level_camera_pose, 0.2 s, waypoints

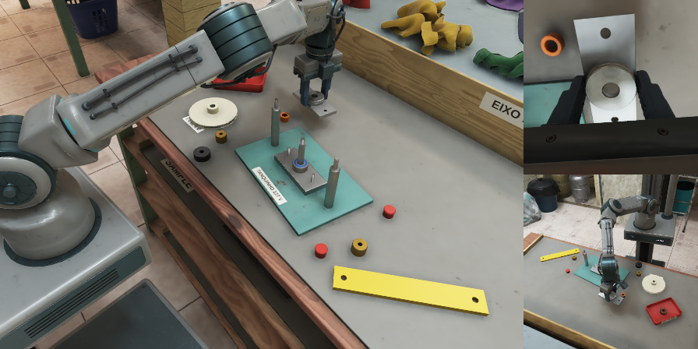R 138 581 874, 0 100 0, 88 0 48, 51. Base. Camera 661, 0 70 71, 100 0 0
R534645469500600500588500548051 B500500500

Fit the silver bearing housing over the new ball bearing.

R535640458500600500588500548037
